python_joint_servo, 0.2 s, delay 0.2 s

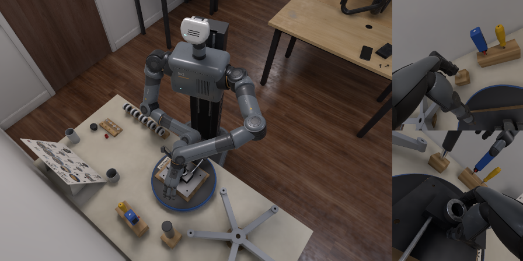R joints 24 13 -64 101 -11 -97 87, 470 34 119, 0 1 -100, 95 -32 0, 51, tips 17 13 124, 27 81 125, 6 81 125, -16 81 121. L joints 85 51 -84 93 -121 62 -109, 606 47 253, 0 0 -100, -100 0 0, 96, tips 17 13 122, 29 -106 123, 6 -107 125, -18 -107 121. Torso joints 612. Base. Camera 1021 329 1516, -50 -18 -84, -33 94 -1
right.servo_j([0.413, 0.224, -1.114, 1.762, -0.186, -1.690, 1.514])
right.gripper.move(0.051)
right.move_thumb(0.017, 0.013, 0.124)
right.move_index(0.027, 0.081, 0.125)
right.move_middle(0.006, 0.081, 0.125)
right.move_ring(-0.016, 0.081, 0.121)
left.servo_j([1.475, 0.885, -1.474, 1.624, -2.115, 1.077, -1.898])
left.gripper.move(0.096)
left.move_thumb(0.017, 0.013, 0.122)
left.move_index(0.029, -0.106, 0.123)
left.move_middle(0.006, -0.107, 0.125)
left.move_ring(-0.018, -0.107, 0.121)
torso.move(0.612)
base.move(0.000, 0.000, 0.000)

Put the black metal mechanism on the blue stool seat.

right.servo_j([0.390, 0.235, -1.121, 1.741, -0.192, -1.641, 1.523])
right.gripper.move(0.036)
right.move_thumb(0.023, 0.066, 0.103)
right.move_index(0.024, 0.049, 0.117)
right.move_middle(0.006, 0.063, 0.120)
right.move_ring(-0.015, 0.074, 0.120)
left.servo_j([1.476, 0.885, -1.474, 1.629, -2.117, 1.080, -1.894])
